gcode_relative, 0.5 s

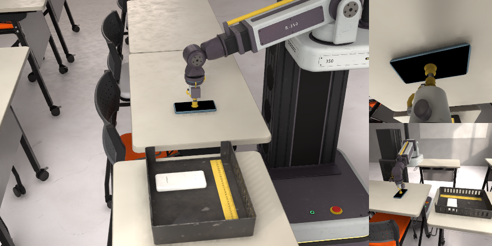R 128 -505 726, 0 0 -100, 0 100 0, 40. Camera 1732 -702 1627, -85 8 -51, 11 99 -2

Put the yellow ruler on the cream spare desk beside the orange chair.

G91 G1 X28.4 Y0.2 Z52.4
